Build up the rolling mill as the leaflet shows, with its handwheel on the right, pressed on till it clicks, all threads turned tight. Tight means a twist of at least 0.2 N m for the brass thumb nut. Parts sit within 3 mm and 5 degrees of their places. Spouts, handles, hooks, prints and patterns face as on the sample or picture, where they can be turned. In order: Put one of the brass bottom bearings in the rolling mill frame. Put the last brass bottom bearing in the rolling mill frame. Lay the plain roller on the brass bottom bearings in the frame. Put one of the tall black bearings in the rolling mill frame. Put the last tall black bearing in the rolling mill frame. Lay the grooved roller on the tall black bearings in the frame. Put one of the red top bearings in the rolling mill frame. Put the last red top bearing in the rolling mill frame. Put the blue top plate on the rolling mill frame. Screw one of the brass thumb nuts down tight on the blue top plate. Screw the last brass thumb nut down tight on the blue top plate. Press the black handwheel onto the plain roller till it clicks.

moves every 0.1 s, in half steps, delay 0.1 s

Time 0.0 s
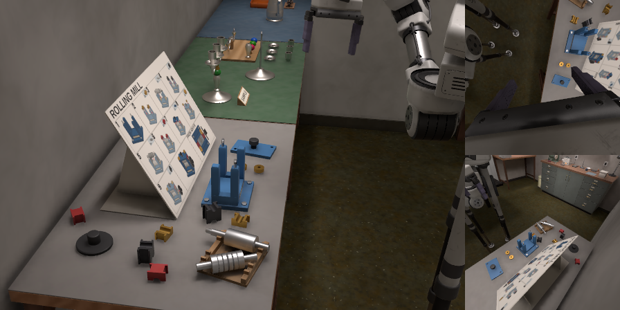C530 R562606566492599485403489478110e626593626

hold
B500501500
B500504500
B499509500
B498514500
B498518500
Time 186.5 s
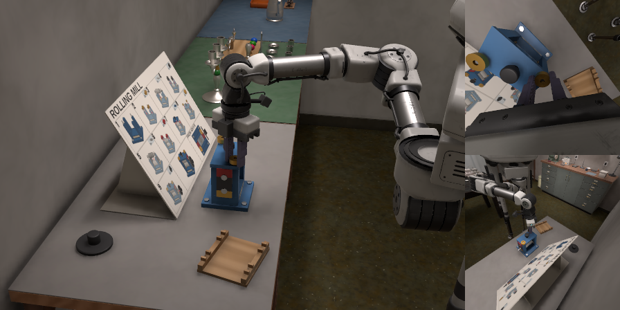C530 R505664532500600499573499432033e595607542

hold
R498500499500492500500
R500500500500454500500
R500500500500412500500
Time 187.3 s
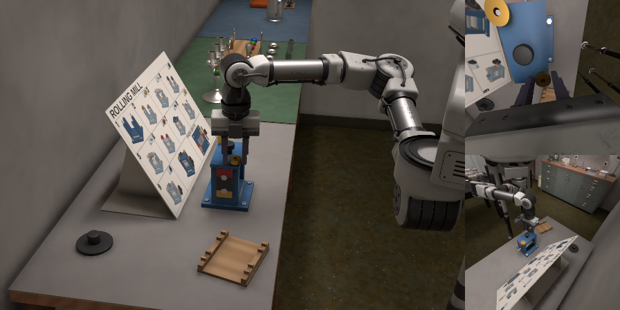C530 R505664532500600499600501510035e594613545

R500500500500388500500
R500500500500388500500
R500500500500388500500e498512503
R500500500500388500500e500500500
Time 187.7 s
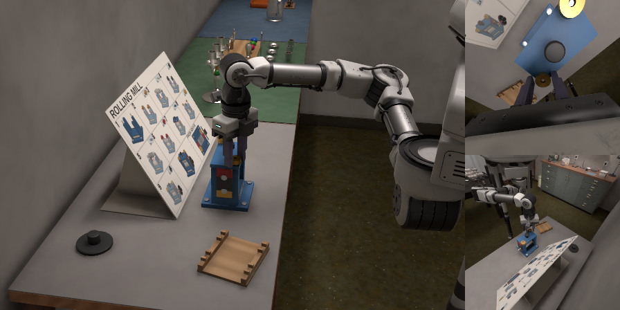C530 R505664532500600499560501580035e593620547

R500498500499388502500
R500500500499396502465e497506501
R500500500500428500500
R500500500500472500500
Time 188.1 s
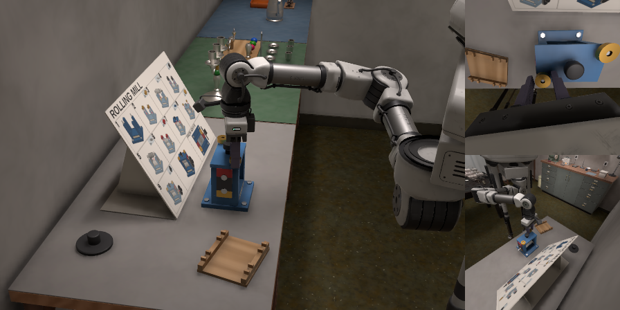C530 R505664532500600499488501599035e593621547

R500500500500534500500
R500500500500584500500
R501500498500610500500
R501500498500614500500
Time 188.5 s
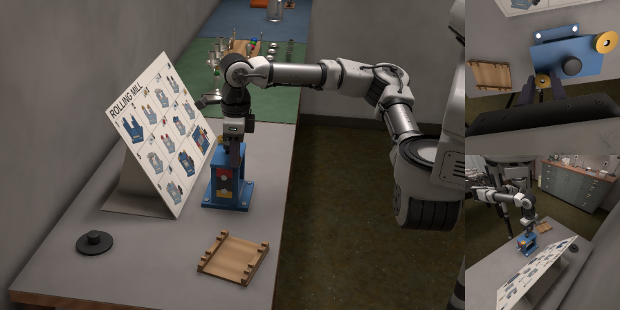C530 R505664532500600499520501598029e593619547

R501500498500614500500
R498500499500614500500
R498500499500614500500
R498500499500614500500e499490497
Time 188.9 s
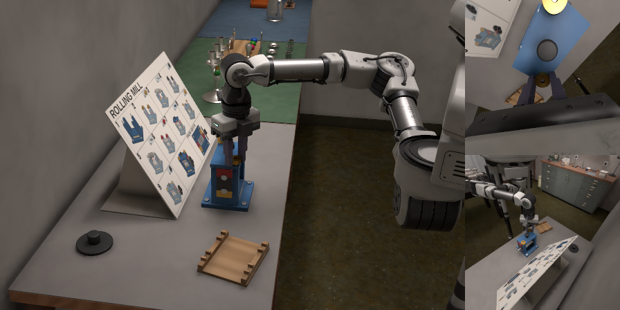C530 R505664532500600500586500552029e595612544

R498498499500616500500
R498500499500614500500e499506502
R498500499500614500500e500502500
R498500499500608500500
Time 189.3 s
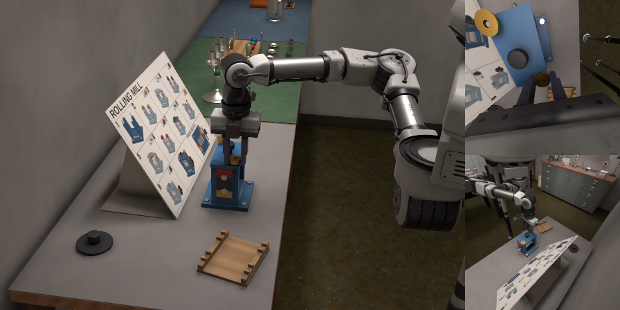C530 R505664531500600499596500472028e595610544

R499500502500574500500
R499500502500538500500
R500500500500514500500
hold
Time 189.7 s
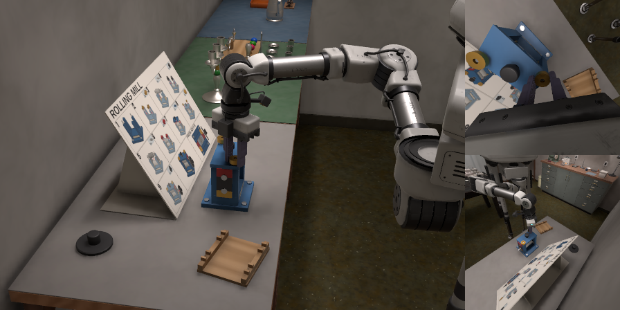C530 R505664532500600499574499433028e595607543

R500500500500502500500
hold
R500498500500500500510
R500498500500500500507
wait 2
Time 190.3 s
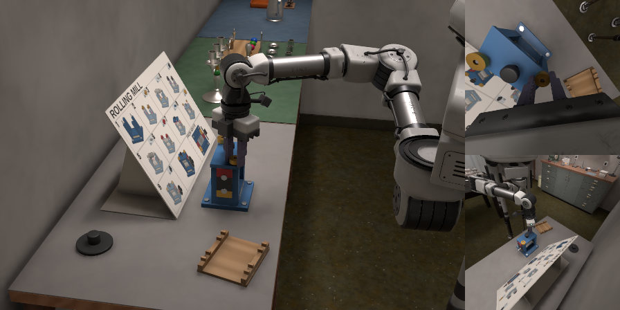C530 R505664532500600500573500432032e595607543

R500500500500494500500
R500502500500454500500
R500502500500412500500
R500500500500392500500e496542516
